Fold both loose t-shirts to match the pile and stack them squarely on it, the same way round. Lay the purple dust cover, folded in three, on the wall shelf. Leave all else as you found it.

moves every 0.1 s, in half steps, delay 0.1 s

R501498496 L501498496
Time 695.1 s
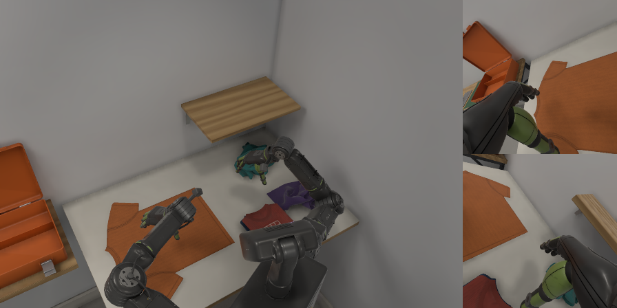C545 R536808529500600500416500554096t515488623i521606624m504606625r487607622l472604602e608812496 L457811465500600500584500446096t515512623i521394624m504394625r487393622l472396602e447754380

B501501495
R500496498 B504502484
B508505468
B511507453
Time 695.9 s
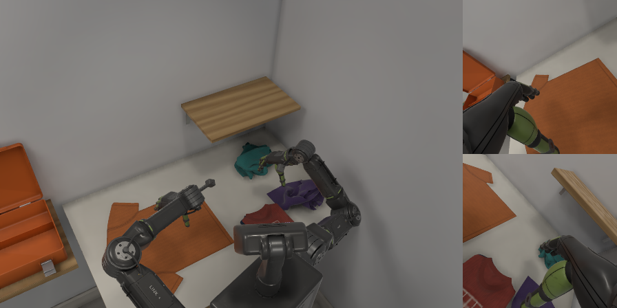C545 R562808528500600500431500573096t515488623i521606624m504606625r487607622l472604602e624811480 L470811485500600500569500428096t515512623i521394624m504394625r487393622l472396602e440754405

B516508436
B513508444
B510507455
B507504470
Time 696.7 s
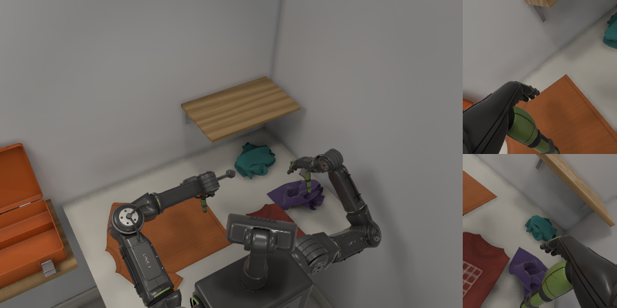C545 R583808524500600500447500585096t515488623i521606624m504606625r487607622l472604602e634812464 L484811499500600500554500416096t515512623i521394624m504394625r487393622l472396602e439754427

hold
hold
R476498486t500509501i500491501m500491500r500491500l500493504 L492500482500504500500t500491501i500509501m500509500r500510500l500507504
R453500475500498500500t500512501i500488501m500488500r500488500l500491505 L484502463500510500500t500489501i500512501m500512500r500512500l500509505
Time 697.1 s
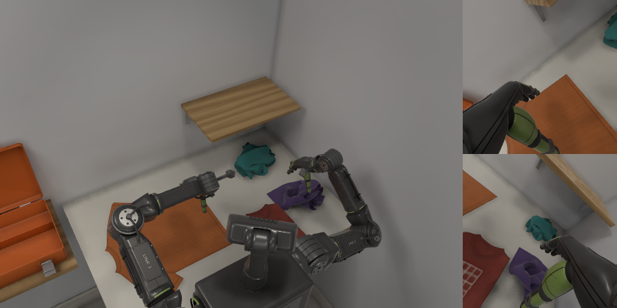C545 R582808524500600500447500585096t515488623i521605624m504606625r487607622l472604602e634811464 L484811499500600500553500415096t515512623i521395624m504394625r487393622l472396602e439754427

R426500464500496500500t500512501i500486501m500488500r500488500l501491504 L474504445500514500500t500487501i500514501m500512500r500512500l501509504
R410504456500494500500t500512500i500489500m500488500r500488500l501490504 L469508431500518500500t500488500i500511500m500512500r500512500l501510504
R406508454502494500500t500512500i500489500m500488500r500488500l500492503 L470514427500520500500t500488500i500511500m500512500r500512500l500508503
R411512457501494502500t500512500i500489500m500488500r500488500l500485502e511428515 L471518432500520500500t500488500i500511500m500512500r500512500l500515502
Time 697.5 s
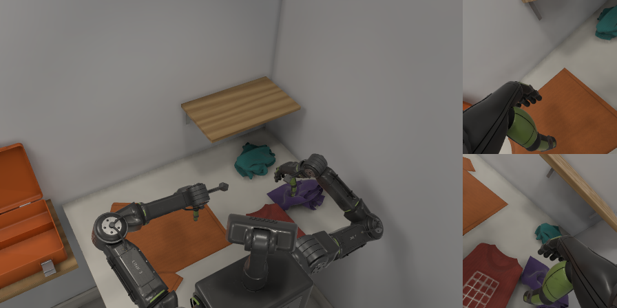C545 R563810515501600500444500583067t515506624i521587626m504588625r488588622l472591609e635803468 L477813485500600500542500409067t515494624i521413626m504412625r488412622l472409609e426754416

R426514464500494502500t500512500i500489500m500488500r500488500l500487501e514414511 L476516443500518500500t500488500i500511500m500512500r500512500l500513501
R443514470t500502500i500499500m500499500r500494500l500494499e514386503 L482514453500514500500t500498500i500501500m500501500r500506500l500506499
R453514475500498502500i500498500m500499500r500499500l500501499e508354494 L485514460500512500500i500502500m500501500r500501500l500499499
R449518474t500502500i500496500m500495500r500497500l500498500e484338498 L480520454500514500500t500498500i500504500m500504500r500503500l500502500
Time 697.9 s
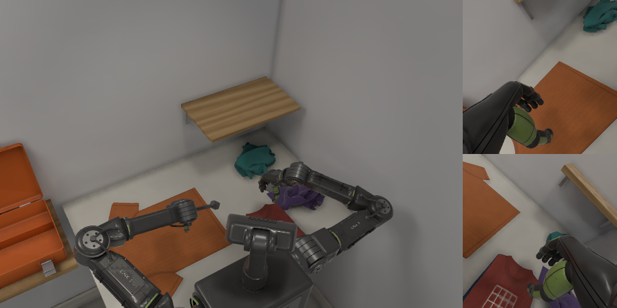C545 R552813509501600500442501581051t515514624i521579626m504580625r488578622l472579609e637785469 L474816475500600500532500405051t515486624i521421626m504420625r488422622l472421609e419756409

R435524469500496502500m500495500l500497500 L476528443500518500500m500505500l500503500
R428530465500492502500t500505500m500495500 L473532438500520500500t500495500m500505500
R432534466t500504500i500497500 L475534441500520500500t500496500i500503500m500501500
R437536469501494502500t501515498i500492499m500495499 L478536444500520500500t501485497i500508498m500504499
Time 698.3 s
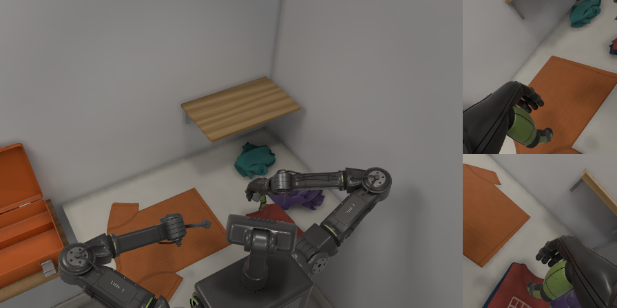C545 R536820502501600500439501579042t515517624i521574626m504575625r488575622l472577609e625751474 L468824462500600500517501401043t515483624i521426626m504425625r488425622l472423609e409762395

R443538472501494502500t500501500i500499500m500499500 L480538446498520500500t500499500i500501500m500501500
R449540472500494500500t500499500i500502500 L482538446500520500500t500501500i500498500
R455542473500494500500 L482540446500520500500t499506501
R460544476500494502500m500501500 L483542449500520500500
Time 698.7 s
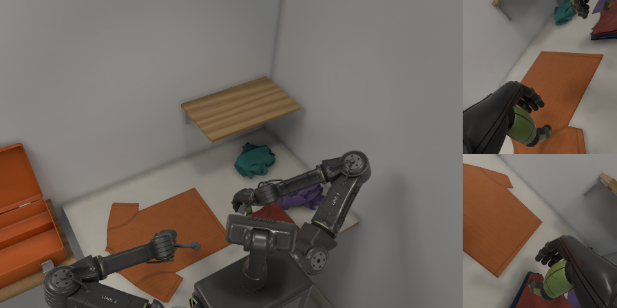C545 R526828497501600500436501577038t515521624i521573626m504574625r488575622l472577609e613746482 L464832452500600500503500400038t515479624i521427625m504426625r488425622l472423609e404767385

R464544477500494502500e439508535 L483542451500520500500
R470546481e439512533 L487544452500518500500
R475548482500498500500 L486546454500518500500
R481558485500498500500 L487552458500516500500
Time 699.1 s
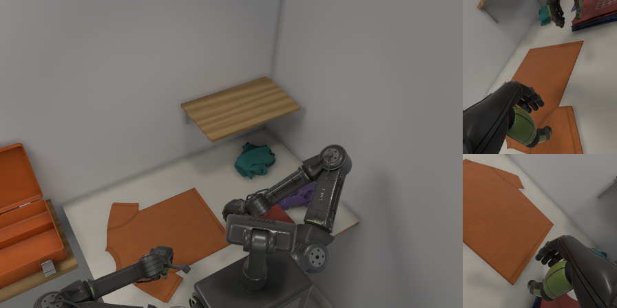C545 R518840492501600500433501574040t515520624i521574626m504574625r488575622l472577609e596749492 L460843441500600500487500401040t515481624i521426625m504426625r488425622l472423609e401777367

R483570486 L489558460500512500500
R488566489 L493554468500510500500
R494550492 L495542476500508500500e499514479
R499530498 L497524485
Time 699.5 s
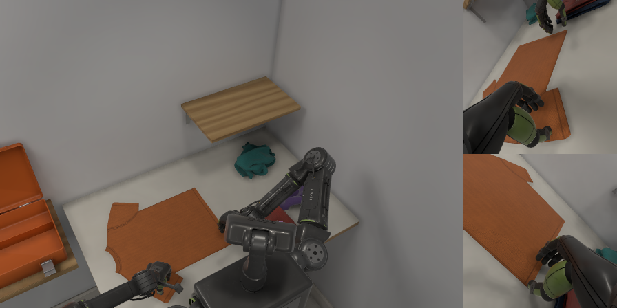C545 R514854490501600500433501574040t515520624i521574626m504574625r488575622l472577609e587760498 L458855434500600500479500402040t515481624i521426625m504426625r488425622l472423609e401782359

R500510498
hold
hold
hold
hold
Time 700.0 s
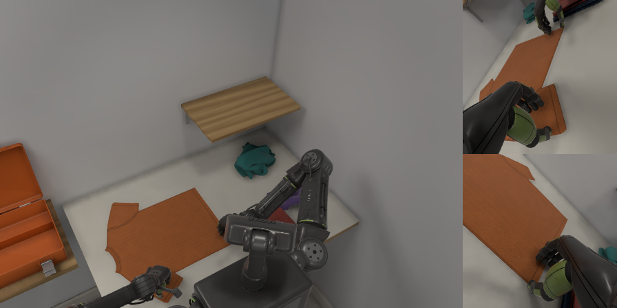C545 R514856490500600500433500574040t515520624i521574626m504574625r488575622l472577609e587761498 L458856433500600500479500402040t515481624i521426625m504426625r488425622l472423609e401783358

hold
R502496499
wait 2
R503482503
R503464507
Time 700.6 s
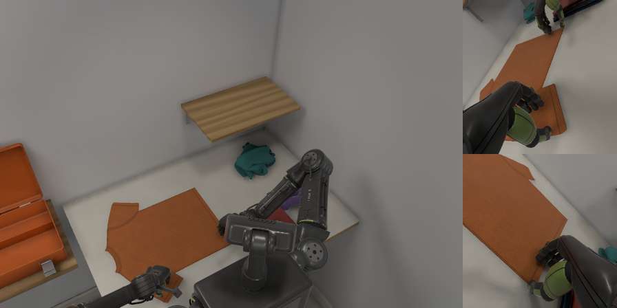C545 R514855490500600500433501574040t515520624i521574626m504574625r488575622l472577609e588760498 L458856433500600500479500402040t515481624i521426625m504426625r488425622l472423609e401783358

R502446509 L502496499
R504434511
R503428513
R503430513
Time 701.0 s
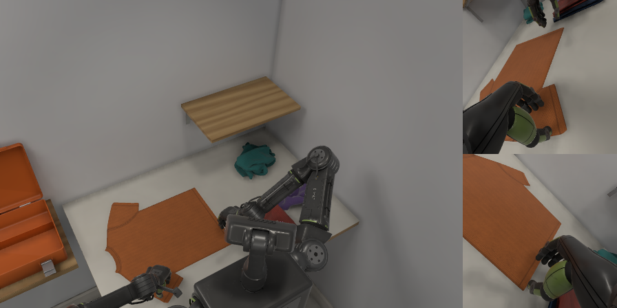C545 R515843493500600500433500574040t515520624i521574626m504574625r488575622l472577609e593750493 L458855433500600500479500402040t515481624i521426625m504426625r488425622l472423609e401782359

R503442513502500500500
R502458509
R501478504
R500492500
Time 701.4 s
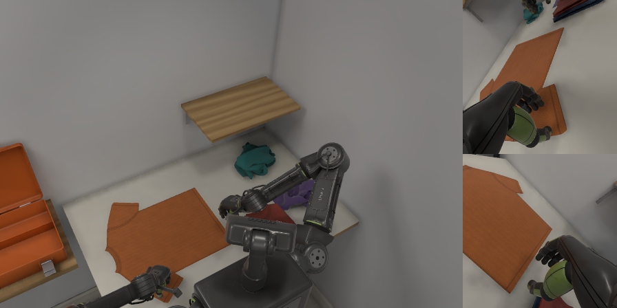C545 R515833495500600501433500574040t515520624i521574626m504574625r488575622l472577609e596744488 L458855433500600500479500402040t515481624i521426625m504426625r488425622l472423609e401782359

hold
hold
R502498499
R506498501
R510494509502502500500
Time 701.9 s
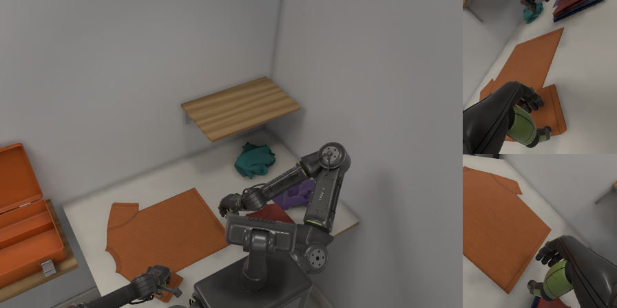C545 R515832495500600501433500574040t515520624i521574626m504574625r488575622l472577609e597743488 L458855433500600500479500402040t515481624i521426625m504426625r488425622l472423609e401782359

R520490519504506501500
R530486530506512499500
R541484536508514500500
R550482542510518500500e544500479
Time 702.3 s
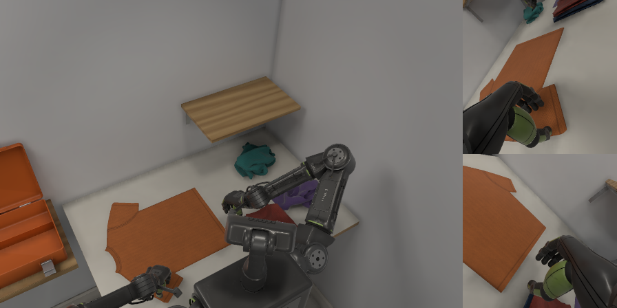C545 R519830499500600503436498577040t515520624i521574626m504574625r488575622l472577609e601743486 L458855433500600500479500402040t515481624i521426625m504426625r488425622l472423609e401782359

R561480547510520500500
R567478546509522498500
R574482542508524500500
R575486538508526502500e565526466
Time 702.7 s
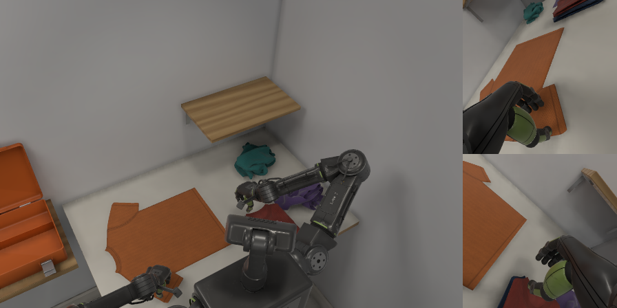C545 R534826511501599511450492586040t515520624i521574626m504574625r488575622l472577609e617747479 L458855433500600500479500402040t515481624i521426625m504426625r488425622l472423609e401782359

R575492532506526501500
R573498523501524502500
R566506515499522504500
R554516506497520505500e551568473
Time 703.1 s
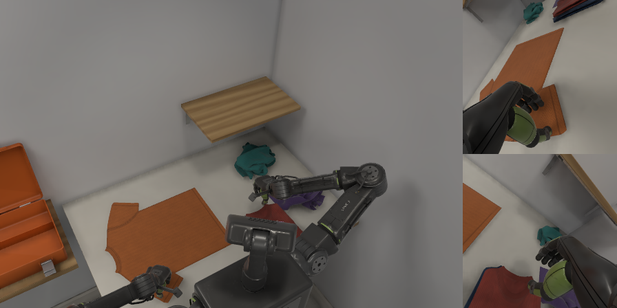C545 R550825518501599513467488594040t515520624i521574626m504574625r488575622l472577609e631757471 L458855433500600500479500402040t515481624i521426625m504426625r488425622l472423609e401782359

R540524497493516504500e539576480
R521530488490512506500e532586487
R502534484490506506500e522592495
R482534479490500506500
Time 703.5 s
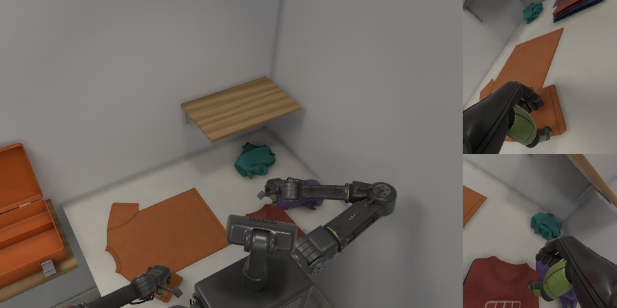C545 R557831517497600507478492597040t515520624i521574626m504574625r488575622l472577609e638775468 L458855433500600500479500402040t515481624i521426625m504426625r488425622l472423609e401782359

R465532473488494506500e491596514
R452530468488490506500e479588520
R436522467491484504500e468578530
R428518465493480503500e457572535
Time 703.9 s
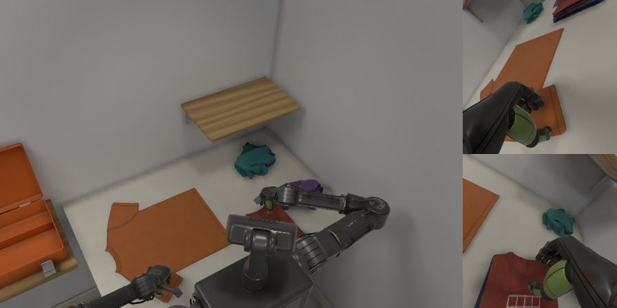C545 R549838511492600498474500596040t515520624i521574626m504574625r488575622l472577609e634795473 L458855433500600500479500402040t515481624i521426625m504426625r488425622l472423609e401782359

R424508464495478503500e448562537
R425502462498476501500e444550538
R427498460500474498500e441540540
R433494462503474497500e440528539
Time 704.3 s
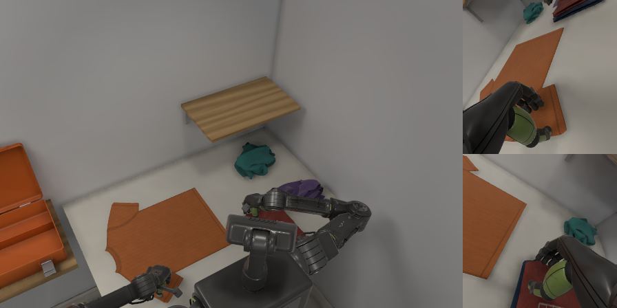C545 R535840504492599494459502591040t515520624i521574626m504574625r488575622l472577609e625804479 L458855433500600500479500402040t515481624i521426625m504426625r488425622l472423609e401782359

R438490465503474497500e440518535
R446488467505476497500e446512531
R455488471507480496500e452506528
R463490475507482496500e455500525
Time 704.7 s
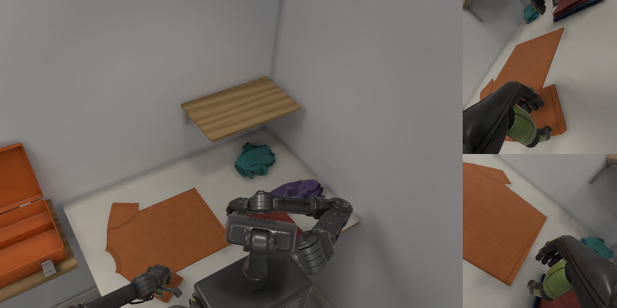C545 R520839495496600496441501581040t515520624i521574626m504574625r488575622l472577609e609809488 L458855433500600500479500402040t515481624i521426625m504426625r488425622l472423609e401782359

R470490479505484497500e463498518
R479492483503488497500e472498514
R487494487502492499500e481496510
hold
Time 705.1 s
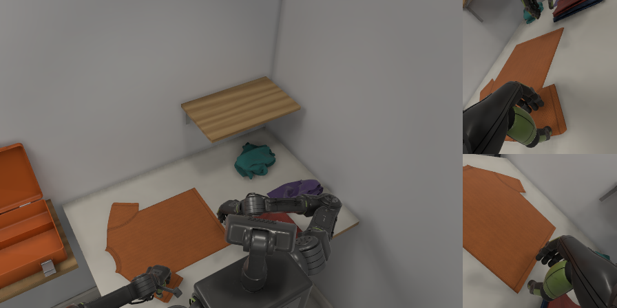C545 R514837492500600499433501574040t515520624i521574626m504574625r488575622l472577609e603809492 L458856433500600500479500402040t515481624i521426625m504426625r488425622l472423609e401782359

R499496498
R500496498500500500500
hold
hold
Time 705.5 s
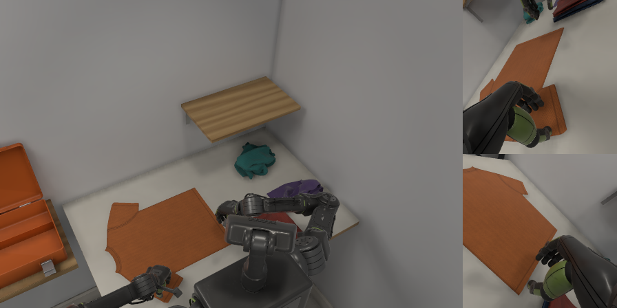C545 R514837491500600500432500574040t515520624i521574626m504574625r488575622l472577609e602808492 L458855433500600500479500402040t515481624i521426625m504426625r488425622l472423609e401782359

R502512499 L500500500
R502528499 L500502500
R502544499 L502504500500502500500
R500554498 L502504500
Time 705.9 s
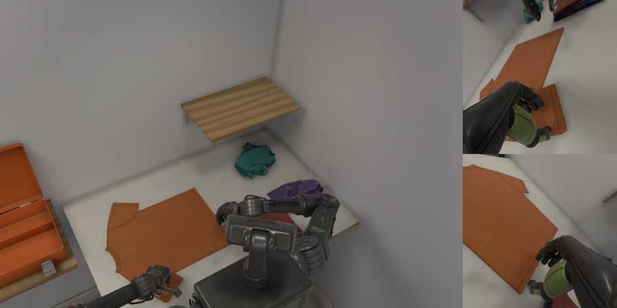C545 R514840491500600500432500574040t515520624i521574626m504574625r488575622l472577609e603810491 L458856433500600500479500402040t515481624i521426625m504426625r488425622l472423609e401783359

R500560498502500500500 L502504500
R500558498 L502504500
R500548498
R500534498 L500500500
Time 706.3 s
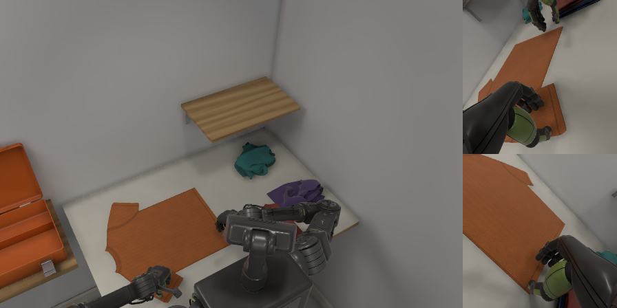C545 R514854491500600500433500574040t515520624i521574626m504574625r488575622l472577609e605816487 L458857434500600500478500402040t515481624i521426625m504426625r488425622l472423609e401783360

R500516498
hold
R500498498
hold
hold
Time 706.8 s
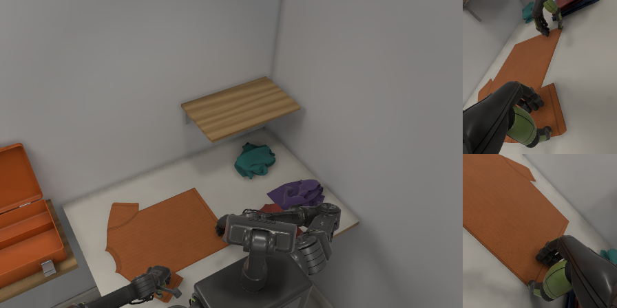C545 R514858491500600500433500574040t515520624i521574626m504574625r488575622l472577609e606817487 L458857434500600500478500402040t515481624i521426625m504426625r488425622l472423609e401783360

R502500500 L502502499
R502502500 L502504499
R500504498 L500504500
R500506498 L500504500
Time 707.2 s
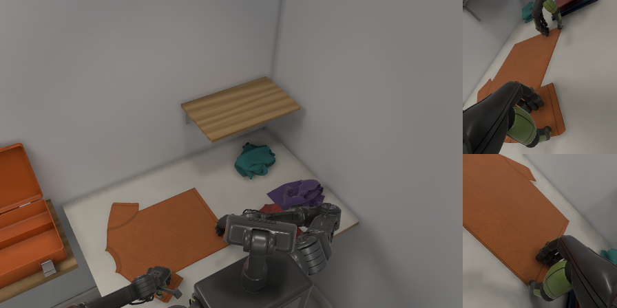C545 R514858491500600500433500574040t515520624i521574626m504574625r488575622l472577609e606817486 L458858434500600500478500402040t515481624i521426625m504426625r488425622l472423609e401784360

R500506498 L500504498
R502506499 L500504498
R502508499 L500504500
R502506499i500501500 L502506500
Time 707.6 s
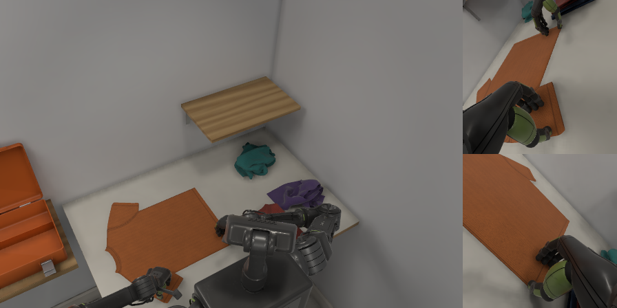C545 R513859491500600501433499574040t515519624i521574625m504574625r488575622l472577609e606817486 L458859434500600501478500402040t515481624i521426625m504426625r488425622l472423609e401784360

hold
Ri500499500r500496500l500496500 L500506498498500500500r500504500l500504500
Rt500508499i500496499m500498500r500493500l500494500 L500504498t501491499i500504500m500502500r500507500l500506500
Rt501516497i500491498m500496499 Lt501483497i500508499m500504499r500506500
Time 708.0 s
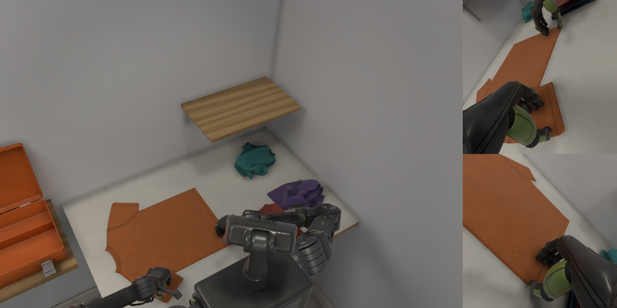C545 R513859491500600501433499574039t515520624i521574625m504574625r488573622l472575609e606817486 L458859434500600501478501402040t515481624i521427625m504426625r488427622l472425609e401785360

Rt502522495i500488498m500494499 Lt502478495i500511498m500506499
Rt502521494i500488498m500494499r500498500l500498500 Lt502480494i500512497m500507498r500503500l500503500
Rt501515495i500491498m500494499r500497500l500496500 Lt501488496m500506499r500504500l500504500
R503506497t500505499i500495499m500496500r500495500l500495500 L500504498t500498500i500504500r500505500l500505500
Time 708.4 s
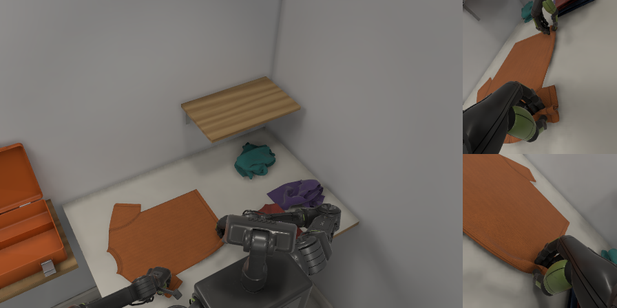C545 R513859491500600501432499574005t517544618i521561623m504566623r488567622l472570609e606817486 L458860434500600500478500402005t517457618i521438623m504434623r488433622l472431609e401785360

Rt499496503i500499501r500495500l500495500 Lt499506503i500500501m500501501r500504500l500504500
Rt499492503i500501501m500500501r500496500l500496500 Lt499508504i500499502r500503500l500504500
R502506499t499492503i500501501m500500501r500497500l500496500 L499504498t499508503i500498501r500503500
Rt499494502m500500501r500497500 Li500498501m500500501l500502500
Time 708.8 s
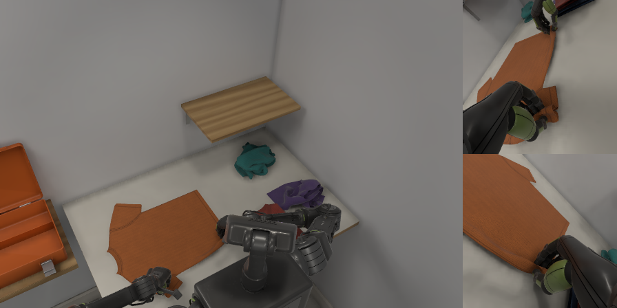C545 R513859491499600501432499574009t516539621i521560624m504564624r488562622l472564609e606818486 L458860434500600501478501403010t516462622i521439624m504436624r488437622l472436609e401785360

Rt499495502i500502501r499500500l501500500 Lt500505501i500497501r499500500l501500500
Rt499493503i500506502m500503502r500502500l500503500 Lt500505502i500495502m500498502r500498500l500498500
Rt500498501i500503501m500502501r500501500l500501500 Lt500500501i500497501m500498501r500501500l501500500
Rt500504499i500500501m500500501r500499500l500499500 Lt500495499i500500501m500499500r500501500l500501500
R502508499i500498500m500499500r500498500 L500506498t500493499i500502500m500501500r500502500l500502500
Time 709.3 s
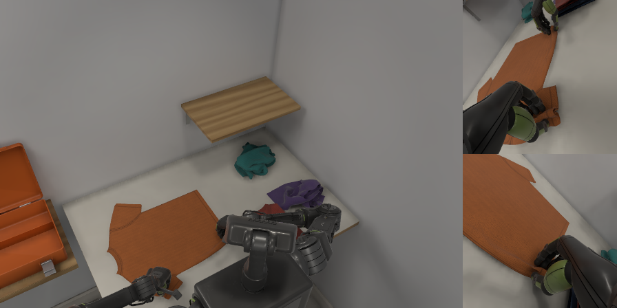C545 R513859491499600501432499574014t515535623i521562624m504565624r487562622l472564609e606817486 L458860434500600501478501403015t515467623i521438624m504435625r487438622l473436609e401785360

R502506499t500505499l500498500 L500504498t501492498i500503499
Rt501510497i500495498m500497499r500499500 Lt501488496i500506498m500504499r500501500l500501500
Rt501514495i500492497m500496499r500499500 Lt502484494i500509497m500505499r500502500l500502500
Rt503522490i499487496m500493498l500499500 Lt502480491i500512496m500506498
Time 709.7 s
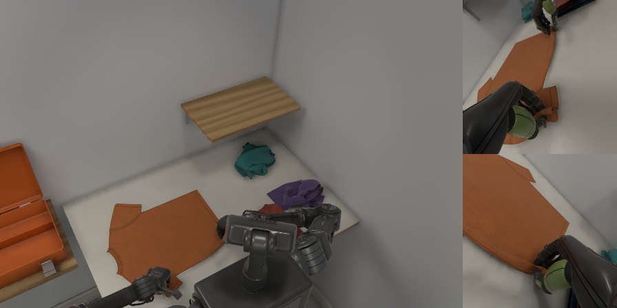C545 R513859491499600501432499574007t516540622i521560624m504563624r487561622l472562609e606817486 L458860434500600501478501403005t516459621i521440624m504437624r487439622l472437609e401785360

Rt502520490i499487496r500499500 L500504498t503481490i499513495m500506498
R502506499t503521489i499486495m500494498r500498500l500498500 Lt503480489i499515495m500506498r500501500l500501500
Rt503521489i500485495 Lt503479489r500501500l500501500
Rt503522488i500484494m500495498r500498500l500498500 Lm500506498r500502500l500502500
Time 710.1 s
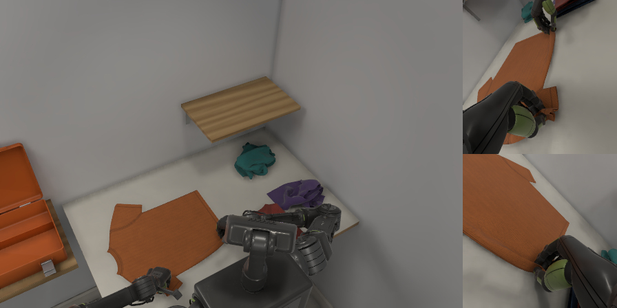C545 R513859491499600501432499574000t516545621i521559624m504559623r487558622l472560609e606818486 L458860434500600501478501403000t516455621i520441624m504441623r487442622l472440609e401785360

Rm501494498r500498500 Lt503478488i500517494
Rl500498500 Lm501506498r500502500l500502500
Rt503522488 Lt503477488m501506498
Rt503523488i498484494m500494498
Li498517493m500506498r500501500l500501500
Ri498483494r500499500 Li498518493
Rm500493498l501499500 Lt503478488m500507497r500501500
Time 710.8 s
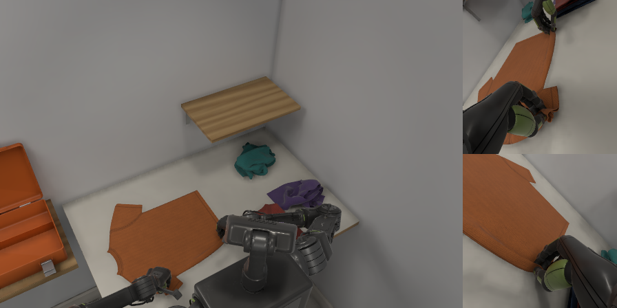C545 R513859491499600501432499574000t516545621i520559625m504558624r487556622l472558609e606817486 L458860434500600501478501402000t516453620i522441625m504442624r487444622l472443609e401785360

R502506500499500498500t503524488 L498504500r500501500
R502504500497500495500t504524487i500482493r500499500 L495496503l500501500
R501500502495500495500t504525487r500499500l500499500 L491484510r500501500
R501496506494500492500i500481493m501493497 L487468520t503478488
R498490508492500492500r500499500 L483458527
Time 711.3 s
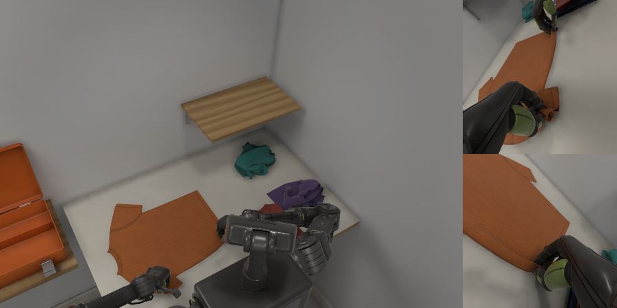C545 R513859491501600499432501574000t516545621i521559625m504558624r487555622l473557609e605817487 L457858435500600500478500402000t516453620i522441625m504442624r487445622l472443609e401783360

R496486509490500491500l500499500 L481456530498498500500
R496486509490500491500t503525487m500492497r500499500 L480460532
R495486511490500489500i497481492r500499500l500499500 L478462534500498502500
R493486513488500489500 L477464538500496502500t503478488
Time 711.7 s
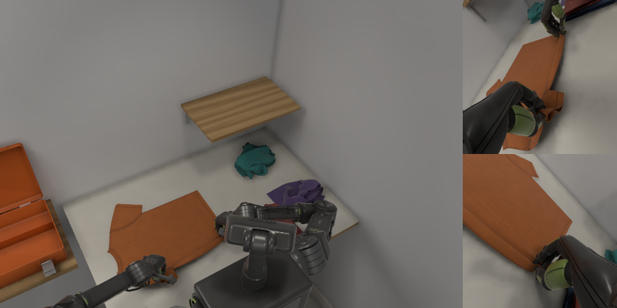C545 R513856493508599491433512573000t516546622i523559626m504557624r487554622l473556609e600815490 L452849442501600499479499402000t516453620i522441625m504443623r487446622l472444609e401776363

R491486514488500489500t503526486i497480492r500499500l500499500 L474466539
R492488515488500489500m500492497r500499500 L474468541500496500500e502474519
R492490515489500487500l500499500 L474474541502496500500e503478521
R492492515489500487500i501479491m501492496r500499500 L474482541502496500500e503484523
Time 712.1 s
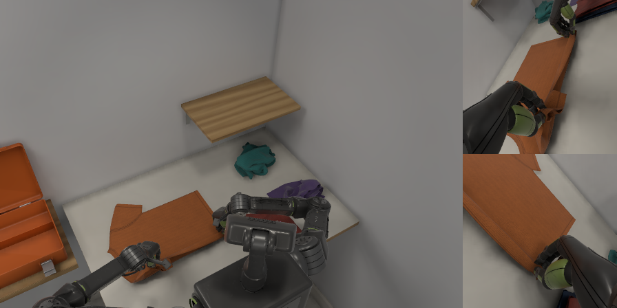C545 R511854496516597482434524571000t515546622i519559626m503557624r487553622l472555609e594814493 L447842451500600499482499402000t516453621i522441625m504443623r487446622l472444609e401771368

R491496514488500489500i501478491m501492496l500499500 L474494543500494500500
R491500514488500489500 L473502545500494500500
R491504512489500487500i495480492 L474510543500494500500
R491504514487500487500 L472516543502494500500
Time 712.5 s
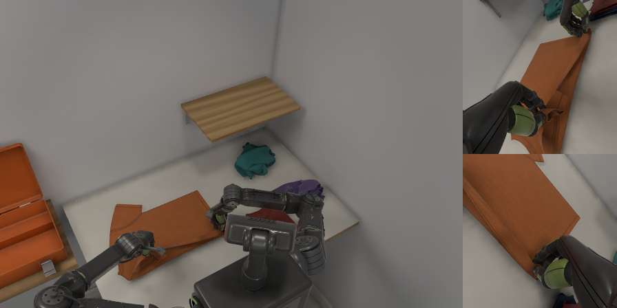C545 R509853499524594474437535569000t517547622i525558626m503556624r487552622l472554609e589813494 L441841460500600499485499401000t516453621i522441625m504443623r487446622l472444609e402770373

R493504513487500487500m501492497 L472522543502494500500
R493506513487500487500i496480491 L474526541500494502500
R493506511487500487500 L476526540500494502500
R493508511487500487500t503526486i496479491r500499500 L477528536500494500500
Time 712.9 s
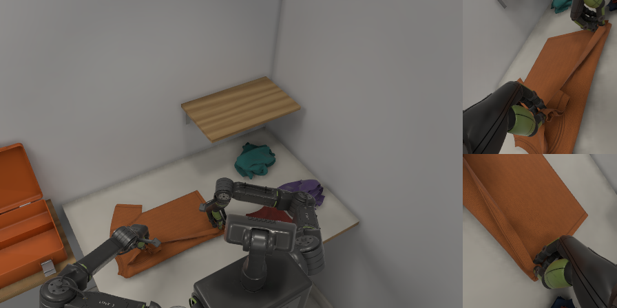C545 R507854501533587464441549564000t516547622i523558626m503556624r487552622l472554609e581813496 L435846470500600499490499401000t516453620i522441625m504443623r487446622l472444609e403772380

R494510509487500487500 L478534532502494500500
R496512507487500487500 L481536528502494500500
R499510504488500489500 L484532523500494500500e508510528
R500506502492500492500m502491496l500499500 L490524516e506508520
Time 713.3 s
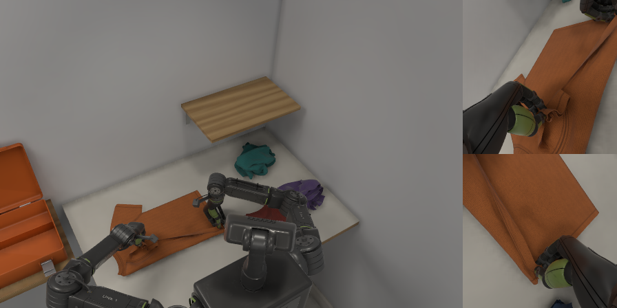C545 R506856503542579455446561558000t514547622i518560626m503556625r487551622l472554609e574812496 L430853477500600499494499400000t516453620i523441625m504443623r487446622l472444609e404776387

L496510507501498502500e502508509
R502504500t505526485 Le501504504
L500498500
hold
